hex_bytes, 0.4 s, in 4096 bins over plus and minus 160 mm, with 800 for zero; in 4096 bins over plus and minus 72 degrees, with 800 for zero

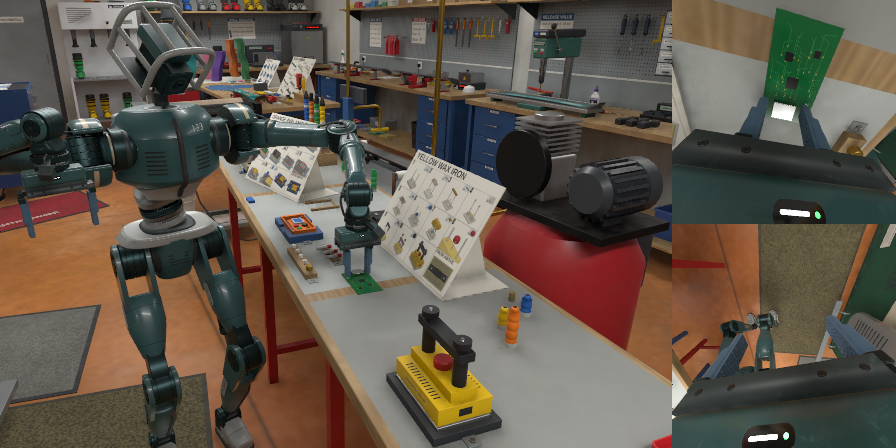R -572 390 1031, 0 100 0, -82 0 -57, 110. L 50 606 1247, 0 100 1, -94 0 -34, 44. Base. Camera 622, 0 36 93, 100 1 0

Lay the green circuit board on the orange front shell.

8008008008008008000007FE7FD806800800800F60800800800
